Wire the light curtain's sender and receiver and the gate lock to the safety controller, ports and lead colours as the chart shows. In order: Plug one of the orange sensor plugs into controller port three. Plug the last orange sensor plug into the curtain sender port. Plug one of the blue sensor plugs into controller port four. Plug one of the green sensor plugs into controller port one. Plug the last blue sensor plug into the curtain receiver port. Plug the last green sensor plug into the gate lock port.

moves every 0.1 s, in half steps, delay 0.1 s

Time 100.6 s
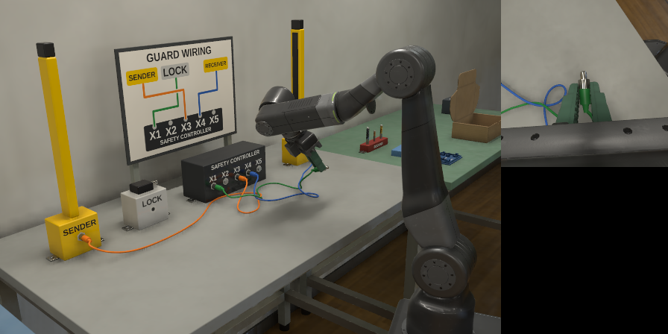C518 R542613594549583525546500411014e580537522

R453500488500462500500
R453502488498462501500
R452502486499462503500
R452502486501462502500
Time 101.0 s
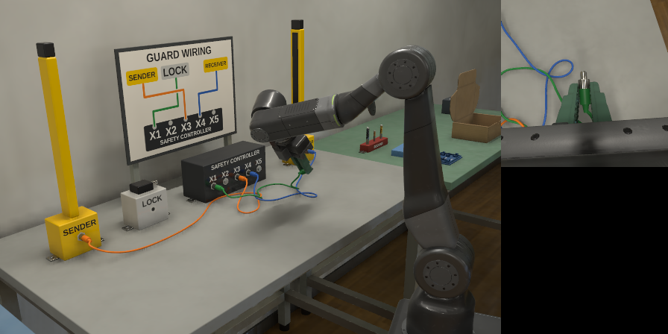C518 R532614591540583538569500428014e580537520

R452502486500462500500
R452502486498462501500
R451502484498462501500
R453502483501462502500
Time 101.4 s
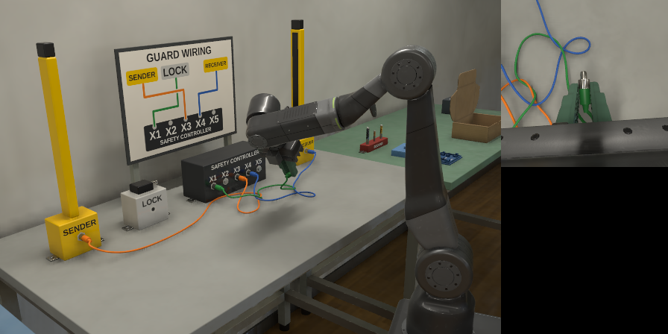C518 R523614589529584546585500447014e580537518

R452504482501462502500
R453504480498462501500
R452504482498462501500
R452504482500462500500
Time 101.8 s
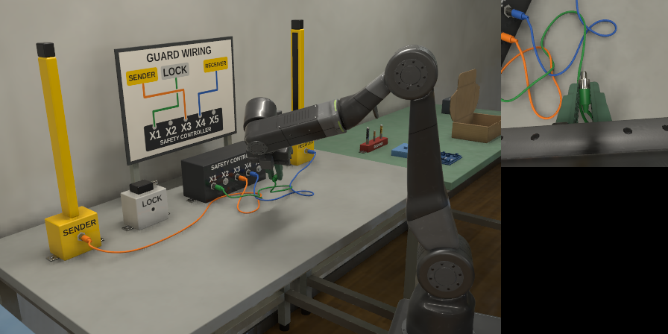C518 R511615584513584553597500476014e581536515

R453504480500462500500
R453504480498462501500
R452504479498462501500
R454504478500462500500
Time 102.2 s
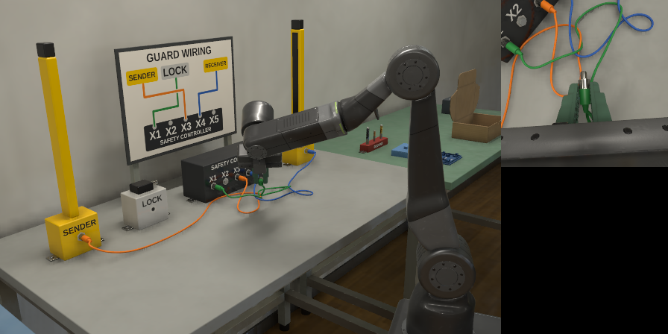C518 R500616580498584554600500504014e580536514

R454506478500462500500
R454504478499462503500
R453504476499462503500
R453504476500462500500
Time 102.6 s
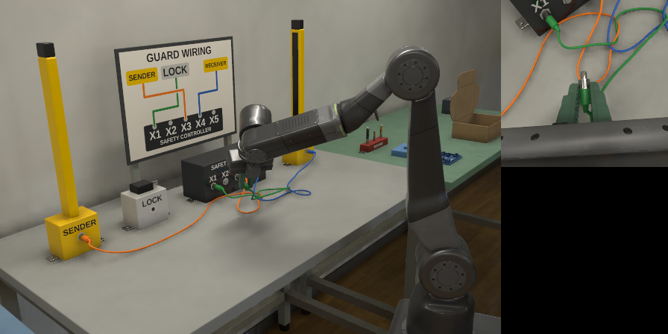C518 R490618575482584552595500532014e580536514

R453504476500462500500
R453504476498460501500
R455504475498460501500
R456506477500462500500
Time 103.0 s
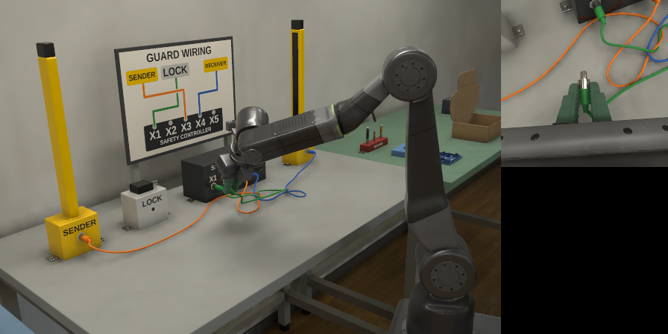C518 R481619571470584545583500555014e578537514

R452506474500464500500
R439506469498474501500
R424508461498484501500
R411514456500492500500
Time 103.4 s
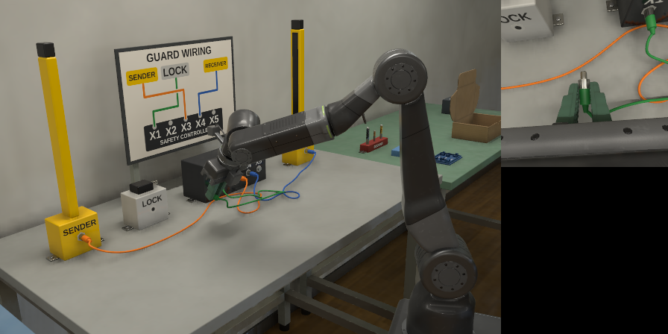C518 R466621563460584537568500573014e570539514

R406518456
R412522465
R424524476
R444528491
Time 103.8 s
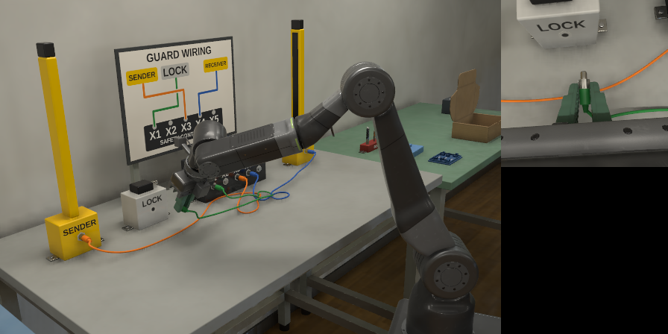C518 R449625556461584537567499574014e558544513

R463528503
R483516507
hold
R503498501
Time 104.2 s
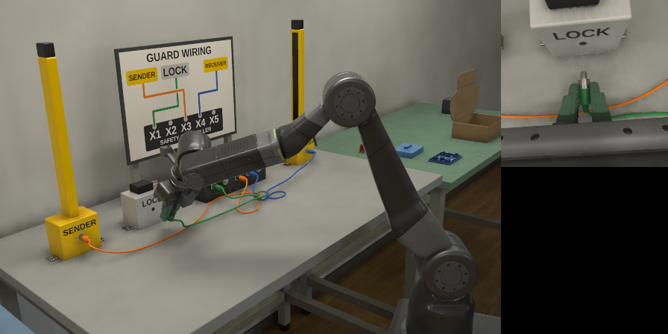C518 R442630557460584536567500574014e549548513

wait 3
R503498501
R504498502
hold
hold
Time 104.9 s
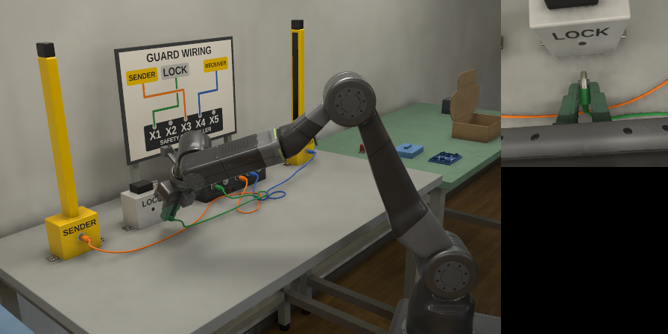C518 R442630557460584536567500574014e549548513

hold
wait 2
R494494506
R487490516500498500500
R482490519
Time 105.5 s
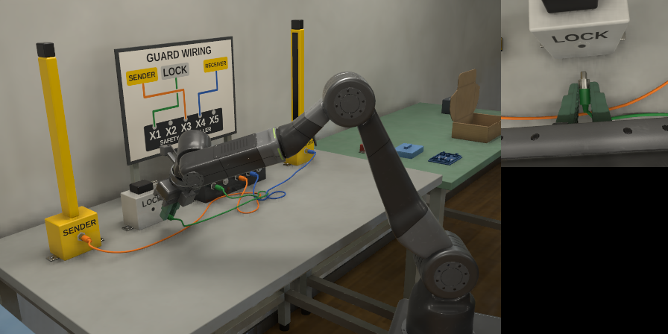C518 R441629558460584536567500574014e548549514

R483492518
R485494517
R487496513
R489498509
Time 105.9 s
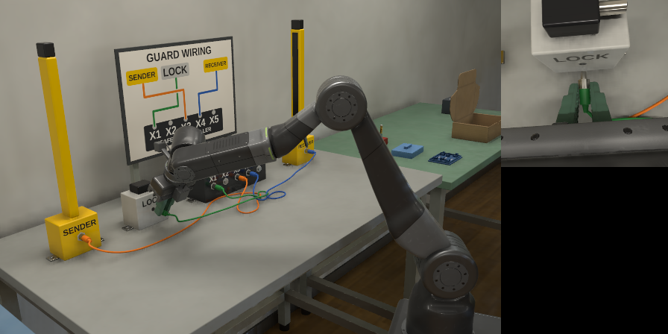C518 R437628562460584536567500575014e544551516

R489498509
R492498510
R492498510
R491498511
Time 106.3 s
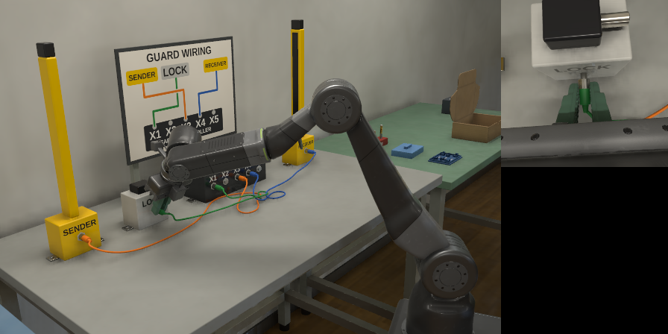C518 R435628564460585536567500575014e542553516

R490498514502500503500
R488498515
R487498516
R488500515
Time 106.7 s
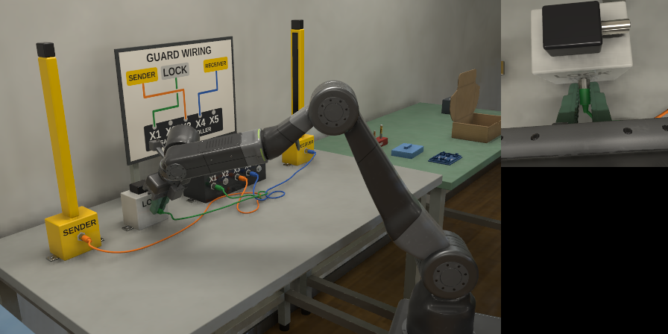C518 R433628565460585536567500575014e541554517

R492498510
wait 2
R499498503
R505496497501500502500
R505496497
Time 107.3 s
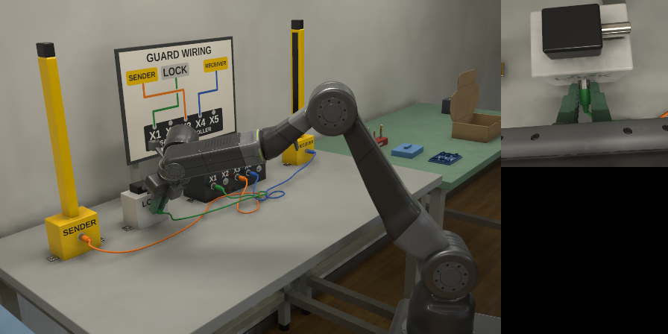C518 R433628565460584536567500575014e541554517

hold
R506496498
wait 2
R503496501
R501496502500500500515
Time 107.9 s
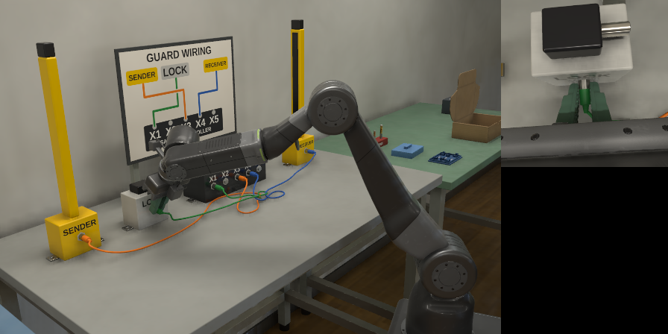C518 R433628565460584536567500575014e541553517

hold
hold
R500496500
hold
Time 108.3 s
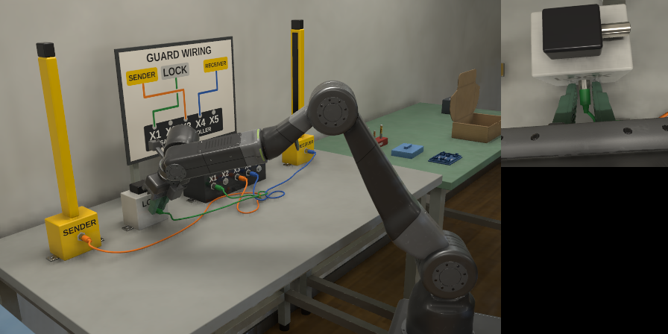C518 R433628565460584536566500575029e541553517

hold
R504496499
R513482491
R524464482
R532450472
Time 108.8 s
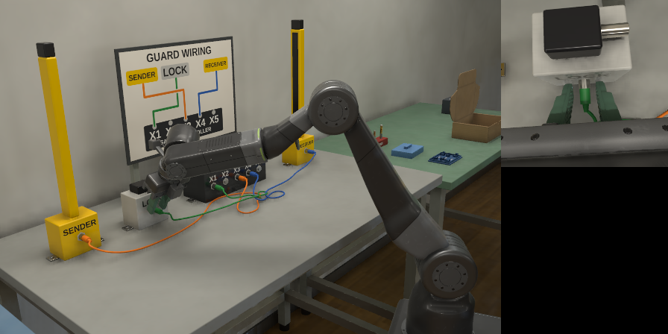C518 R435626564460584536566500575029e544551516

R539444465500500500540
R546440460500500500540
R551436457500500500540
R554438455499500498540
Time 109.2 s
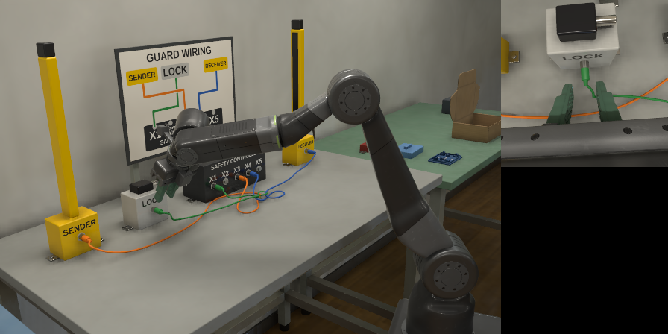C518 R443614556459584536566500575043e556544512

R551442454499500498540
R546452460500500500540
R539460465500500500527
R533468473
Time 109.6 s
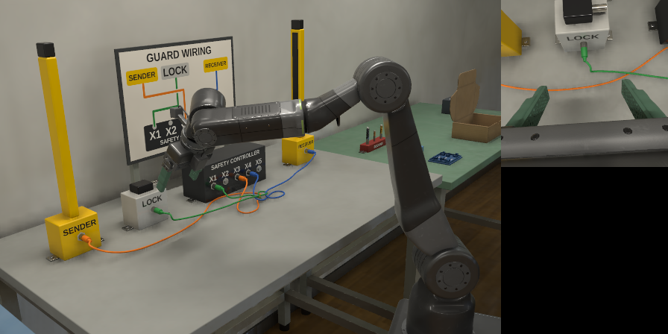C518 R453602547460584536566500575110e568540509

R524474479
R515486490
R505494497
hold
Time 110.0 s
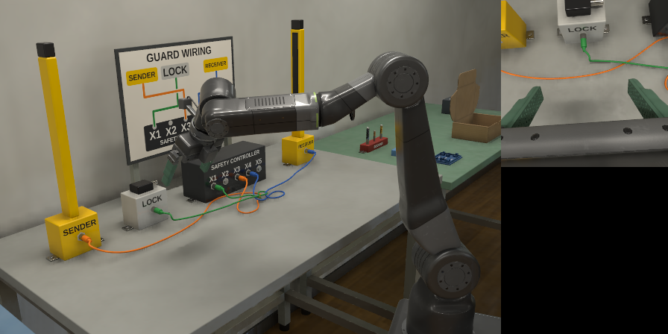C518 R458598543460584536566500575110e571538508

hold
hold
hold
hold
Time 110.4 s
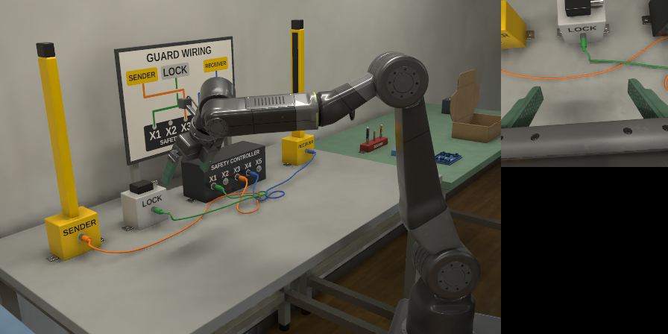C518 R457598543460584536566500575110e571538508

hold
hold
hold
hold
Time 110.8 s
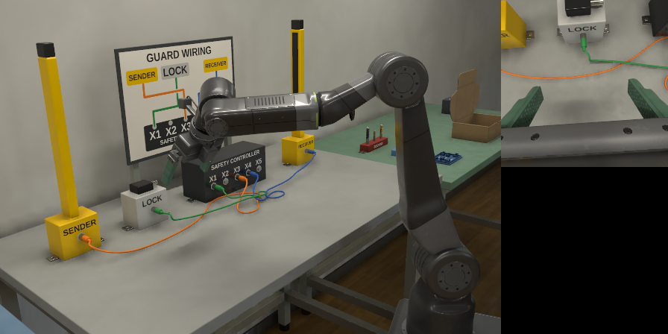C518 R457598543460584536566500575110e571538508

done
